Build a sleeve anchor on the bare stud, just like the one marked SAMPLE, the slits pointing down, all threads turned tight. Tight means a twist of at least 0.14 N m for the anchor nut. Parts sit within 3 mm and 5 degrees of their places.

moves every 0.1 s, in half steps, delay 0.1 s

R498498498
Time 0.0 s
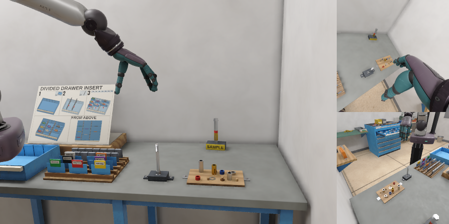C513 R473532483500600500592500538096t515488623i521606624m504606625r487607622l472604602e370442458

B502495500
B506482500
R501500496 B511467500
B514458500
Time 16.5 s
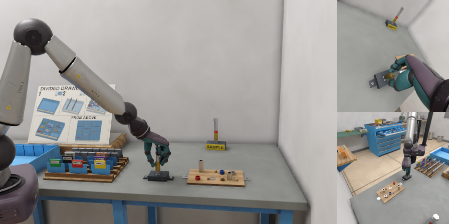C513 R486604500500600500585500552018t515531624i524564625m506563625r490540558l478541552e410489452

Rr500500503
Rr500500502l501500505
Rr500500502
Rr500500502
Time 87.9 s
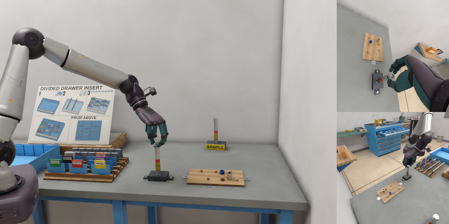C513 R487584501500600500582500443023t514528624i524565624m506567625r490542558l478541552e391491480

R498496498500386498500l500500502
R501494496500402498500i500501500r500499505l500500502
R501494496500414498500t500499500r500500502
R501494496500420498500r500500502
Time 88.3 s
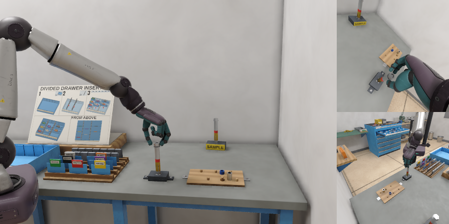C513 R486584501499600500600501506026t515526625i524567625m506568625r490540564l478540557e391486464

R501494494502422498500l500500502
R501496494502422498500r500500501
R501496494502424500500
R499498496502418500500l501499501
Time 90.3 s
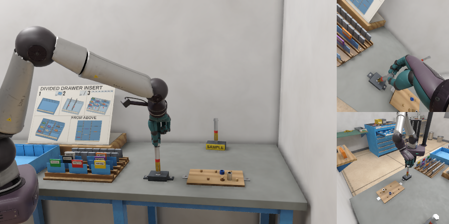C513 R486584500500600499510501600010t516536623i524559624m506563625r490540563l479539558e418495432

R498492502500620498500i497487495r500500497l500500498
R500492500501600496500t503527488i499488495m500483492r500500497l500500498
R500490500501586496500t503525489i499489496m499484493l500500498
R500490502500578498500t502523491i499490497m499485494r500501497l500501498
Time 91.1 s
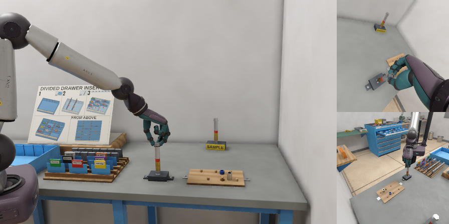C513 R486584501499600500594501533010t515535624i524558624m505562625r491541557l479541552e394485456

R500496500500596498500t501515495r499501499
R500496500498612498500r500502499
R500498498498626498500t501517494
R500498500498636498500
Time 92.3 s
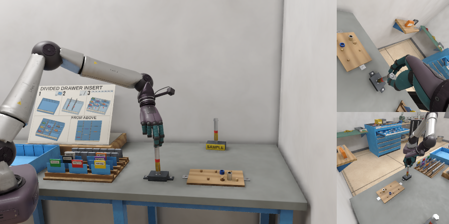C513 R487584501501600500526499403017t515531624i524562624m506565626r490543556l478542551e399503495

Rr500498507l500499504
Rt500499500m501499500r500500504l500499503
R498500500500490500500r500500502l500500502
R498498500500474500500r500500502
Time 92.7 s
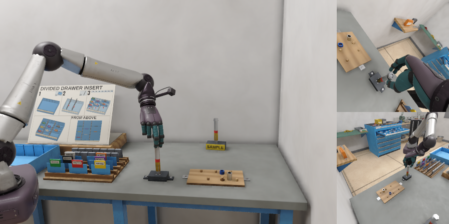C513 R487584501500600500525500403027t515526624i524568625m506568625r490541562l478540555e400503495

R496498501500444500500l501500502
R496498499502408500500r500500502
R494498499502380500500r500500502l500500502
R494496499500366500500l500500502
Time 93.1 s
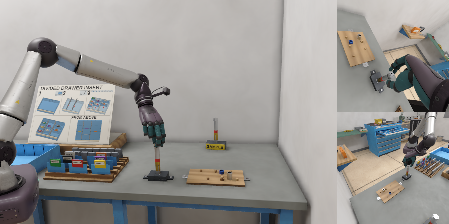C513 R487584501500600500548500412027t515526624i524568625m507568625r490541564l479540557e396499491

R496494499500364500500
R498494500500370498500r500499501
R498494498500378498500
R499494496500394498500
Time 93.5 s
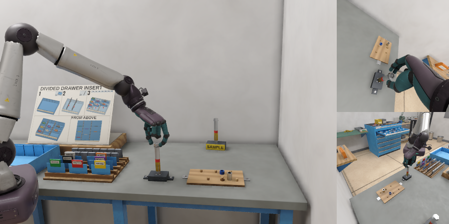C513 R486584501499600500595501468027t515526624i524568625m507568625r490541566l478540559e390488474

R499494496500408498500
R501494494502418498500
R501494494502422498500
R501494494502424498500
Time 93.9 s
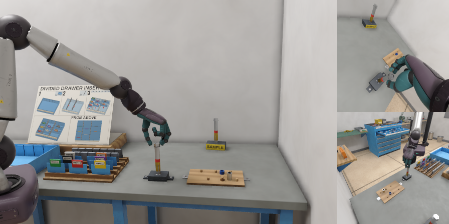C513 R486584501499600499597501523027t515526624i524568625m507568625r490540566l478540559e392485460

R501496494502426498500
R499496494502426500500
R499498496500416500500
R499498496502398500500
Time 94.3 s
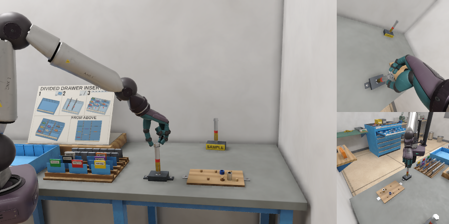C513 R486584501500600499580501561027t515526624i524568625m507568625r490540566l478540559e399485448

R499498496502380500500
R501498494504368501500
R501500494502362500500
R501502494502358500500
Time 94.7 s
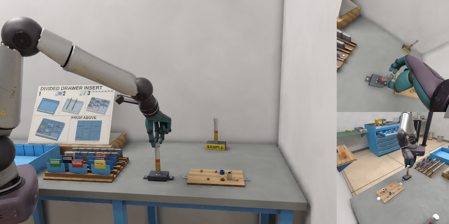C513 R486583500500600499531501595027t515526624i524568625m507568625r490540566l479540559e413491435

R499504494500370500500t500504500i500495500m500495500
R501506496500394502500
R499506496500436502500t500504500i500494500m500495500
R498504498500484502500t500504500i500495500m500495500
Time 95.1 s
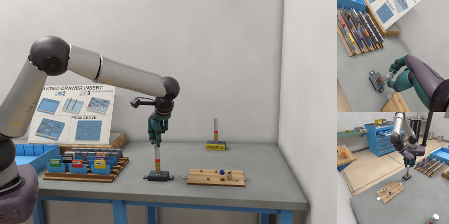C513 R487584500501600500459500591021t515529624i524564626m507565625r490540566l479540559e430504432

R496500497500536500500
R494498499500582500500t500504500m500499500
R494496499500616500500t501512496i499494497m499495497r500500499l500500499
R496496501500634500500t503525490i498488495m499488494r500500497l500500497
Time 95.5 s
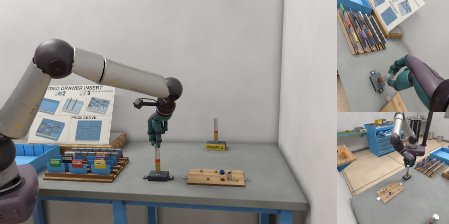C513 R487584500500600500465500594015t515531625i524560626m507562626r490540566l478540559e429503431

R498496500500640500500t504528487i497487494m499484492l501500497
R498494502500636498500t503525489i498489496m499485493r500500497
R498494500500628498500t503525489i498488496m499483492r500500497l501501498
R500492502500610498500l500500498
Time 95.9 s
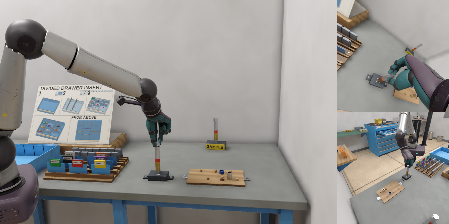C513 R486584500499600499538501593009t516535623i523557624m506562625r490540563l479540557e411491436

R500492502502594498500t502523490i498490496m499484493r500500497l500500498
R500490502500582498500t501520492i498492497m499488495r500500497l500500498
R500490502500576498500t501515495i498495498m500490496l500501498
R500492502500574498500t500513496i498496499m501491497r500501497l500501498
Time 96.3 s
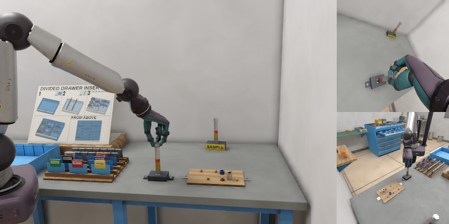C513 R486584501499600500582501557009t516535623i524556624m505561625r490540560l479540554e399485448

R502494502500574498500t500511496i499497499m501492497l500501498
R502494500500574498500t500510497i499497499
R502496500498584498500t501509497i500498499m500493497r499501499l500501499
R502496500498600498500t501508498m499492497
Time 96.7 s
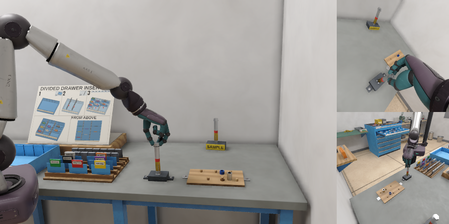C513 R486584501499600501598501519011t515533624i524556625m507562626r490541557l478541552e392485460

R500498500498616498500t501510497m499492496r499501499
R500498498498628498500t501512496i499497499m499491496r500502499
R500500498498636500500t501513496m500491496
R498500498498640500500t501515495i499496499m500490496
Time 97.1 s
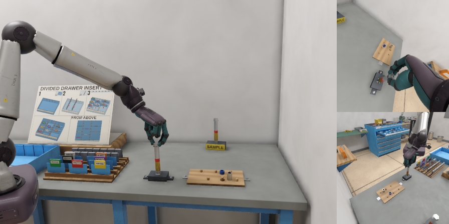C513 R487584501500600501592500461011t515533624i524556624m506561625r490542556l478542551e390489476

R498502498498632500500t501509497i499498499m500494497
R496502497500608500500t500501500i500499500m500499500r500499500
R499502496500578502500t500498500i500502500m499502500
R499500496500544502500t500496500i500504500m500504500
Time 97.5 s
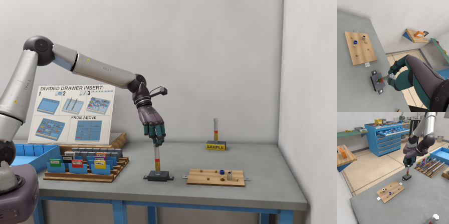C513 R487584501501600500543499410011t515533624i523557624m506562625r490543556l478542551e396500492

R499500496t500494500i500509500m500506499r500499502l500499501
Rt500494500i500510500l500500503
Rt500497500i500507501m500502500r500499506l500499504
Rl501497504
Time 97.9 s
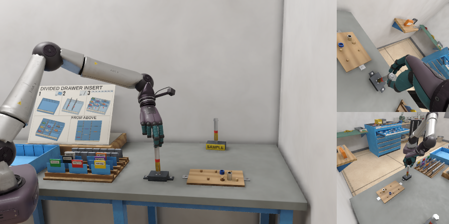C513 R487584501501600500525499403024t515527624i524564625m506568625r490541557l478541552e399503495

Rl501498505
Rr500500502
R498498498500494500500r500500502
R498498500500476500500r500500502l500500502
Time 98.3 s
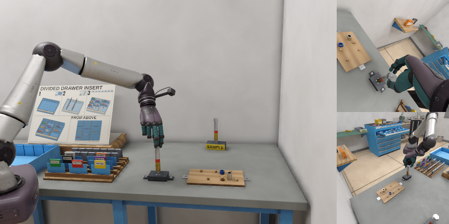C513 R487584501500600500525499403026t515526624i524568625m506568625r490541563l479539558e400503495

R496498501502450500500r500500502
R496498501502414500500r500500502
R496498499500384500500
R494496499500364500500
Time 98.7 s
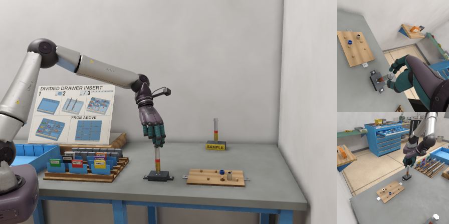C513 R487584501500600500546500411026t515526624i524568625m506568625r490541565l478539560e396499492

R494496499500360500500
R494494499500364498500
R496494497500374498500
R498494498500390498500
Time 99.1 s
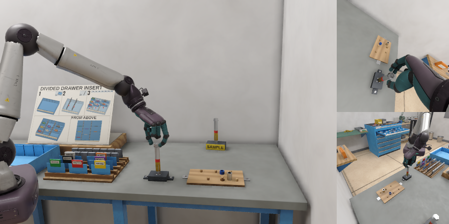C513 R486584501499600500594501467026t515526624i524568625m506568625r490541566l478539560e390489475

R501494496500406498500
R501494494502418498500
R501494494502424498500
R501494494502426498500
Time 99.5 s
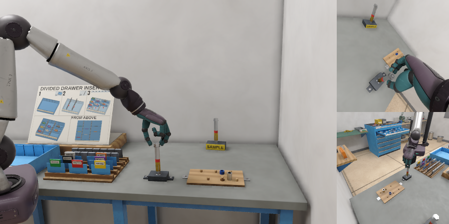C513 R486584501499600499597501523026t515526624i524568625m506568625r490541566l478539560e392485460

R501496494500426498500
R499496494502424500500
R499498496502418500500
R499498496502400500500
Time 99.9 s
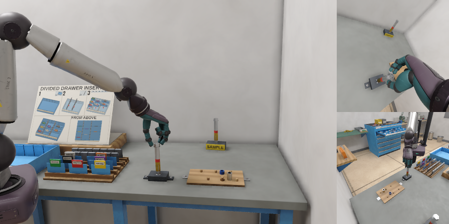C513 R486584501500600499580501560026t515526624i524568625m506568625r490541566l478539560e399485448

R499498496502382500500
R501498496502366500500
R501500494502358500500
R501502494502354500500
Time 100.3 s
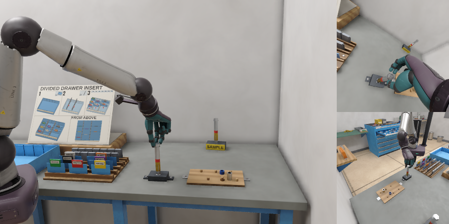C513 R486584501500600499532501595026t515526624i524568625m506568625r490541566l478539560e412491436

R501504492502360500500t500504500i500495500m500495500
R501506494500384502500
R501506494500420502500i500495500m500495500
R498504498498470502500t500503501i500495500m500495500
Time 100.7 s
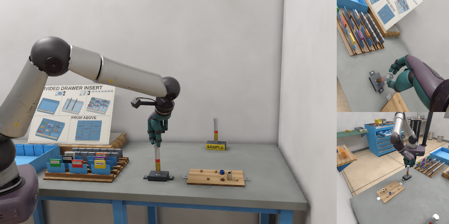C513 R487584500501600501456500590020t515529624i524564626m506564625r490541566l478539560e431504432

R496502497498518500500t500503500
R494500499500568500500t500504500m500499500
R494498499500606500500t501509497i499496498m500496498l501500499
R496496499500630500500t503521492i498490496m499490495r500500497l501500497
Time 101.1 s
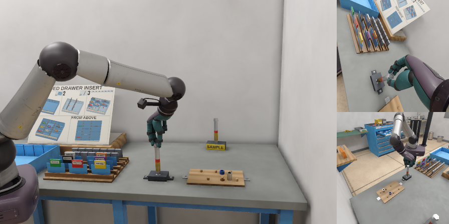C513 R487584500501600500454500589015t514531625i524560626m506561626r490541566l478539560e432505432

R498496502500640500500t504527489i498487495m499485493
R498494502500642500500t503524490i498489496r500500497
R500494502500638498500i498489496m500485493r500500497l501500497
R500494500500620498500t502523491i498490496
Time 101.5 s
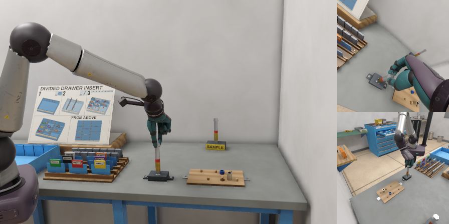C513 R486585500499600499525501597010t515534624i523557624m506561625r490540563l479539557e415492434

R500492500503602496500t502521492i499491497m500486494r500500497
R500492500503588496500t502519493i499493497m499488495r500500497l500500498
R500492500500580498500t502515495i499495498m499490496l500500498
R500492502500576498500t501512496i499497499m499491496r500501497l500500498
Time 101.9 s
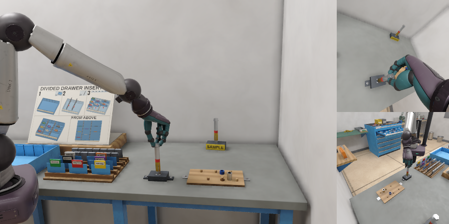C513 R486584500499600500577501564010t515534624i524557624m507561625r490540560l479539554e401486446

R502494502500574498500t501510497m500492497l500501498
R502494500500574498500i499497499m500491496
R502496498500582498500r499501499
R500498498498594498500t501512496i499496499l500501499
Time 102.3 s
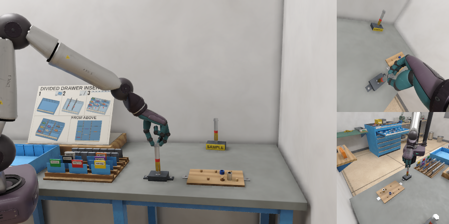C513 R486584501499600500596501527011t515533624i524557625m507561626r491541557l479540552e393485459

R500498498498600498500t501509497i499497499m499493497
R500498498498590498500t500502500i500499500m500498500r501500500l500500501
R500498498498572498500t500499500i500502500m500501500l500499501
R499498496498544498500t500497500i500504500m500504500
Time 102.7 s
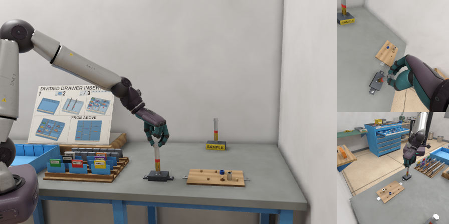C513 R487585501500600500597500476012t515532624i524557625m506561626r490542556l478541551e389488473

R499496496500522500500t500495500i500507500m500506500r500499501
R499490496t501494500i500509500m500506499r500498503l501499502
R498484498t500496500m500503499r499499506l501499505
R498480498r499500504
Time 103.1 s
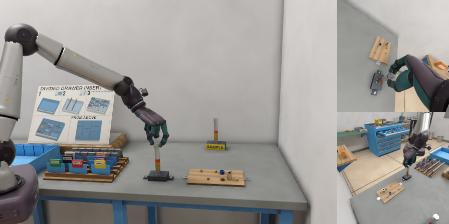C513 R487584501500600500591500458023t515527624i524564625m507567626r491540558l478540552e389490477

R498478498r499499503
R498482498r500500502l500500502
R498488498r500500502l500500502
R498494498r500500502
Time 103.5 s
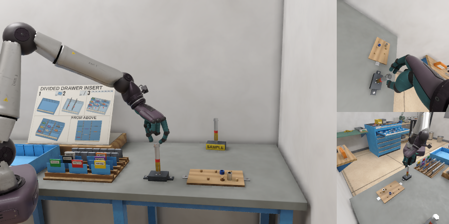C513 R487581501500600500591500458027t515526624i524568625m507568625r490539563l479539557e389489476

Rr500500502l500500502
Rr500500502
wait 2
Ri500500501
Rt500495501i499506502m499495498
Rt500484503i497519503m498483485
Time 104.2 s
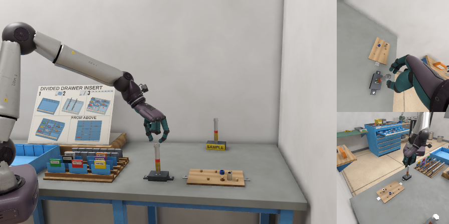C513 R487580501500600500591500458028t515525624i524568625m507568625r490540566l478539560e388489476

Rt500471501i495529500m499476467
Rt500469498i495529497m501481456
Rt501477496i494520496m501492469
Rm501500483
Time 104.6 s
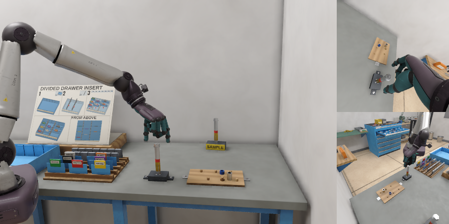C513 R487580501500600500591500458055t515500626i519596627m505544593r490540566l478539560e388489476

Rm500501493
hold
hold
R498498498500488500500t500517502i500483502
